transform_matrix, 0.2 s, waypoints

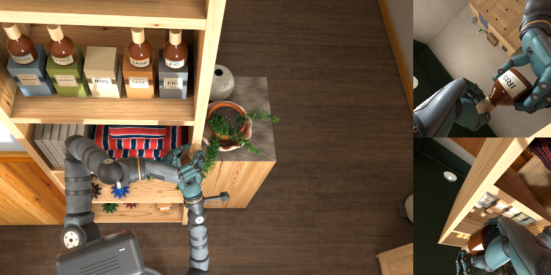R 419 69 1483, 0 0 100, 42 91 0, 59, tips 15 14 125, 21 87 126, 4 87 125, -12 86 122, -27 87 110. L 415 70 1555, 100 0 0, 0 100 7, 26, tips 14 -26 124, 20 -68 125, 4 -68 125, -12 -64 122, -28 -65 109. Camera 92 -175 2478, 37 24 -90, 69 -72 9
right matrix: 0.906 0.424 -0.003 0.419 -0.424 0.906 -0.003 0.069 0.001 0.004 1.000 1.483; gripper: 0.059; thumb: 0.015 0.014 0.125; index: 0.021 0.087 0.126; middle: 0.004 0.087 0.125; ring: -0.012 0.086 0.122; little: -0.027 0.087 0.110
left matrix: 0.001 0.002 1.000 0.415 0.068 0.998 -0.002 0.070 -0.998 0.068 0.000 1.555; gripper: 0.026; thumb: 0.014 -0.026 0.124; index: 0.020 -0.068 0.125; middle: 0.004 -0.068 0.125; ring: -0.012 -0.064 0.122; little: -0.028 -0.065 0.109

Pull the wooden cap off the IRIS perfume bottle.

right matrix: 0.906 0.424 -0.006 0.420 -0.424 0.906 0.008 0.069 0.009 -0.005 1.000 1.482; gripper: 0.044; thumb: 0.018 0.050 0.115; index: 0.021 0.070 0.125; middle: 0.004 0.075 0.124; ring: -0.012 0.085 0.122
left matrix: 0.004 0.003 1.000 0.414 0.068 0.998 -0.003 0.069 -0.998 0.068 0.004 1.598; gripper: 0.011; thumb: 0.014 -0.051 0.117; index: 0.020 -0.055 0.121; middle: 0.004 -0.057 0.122
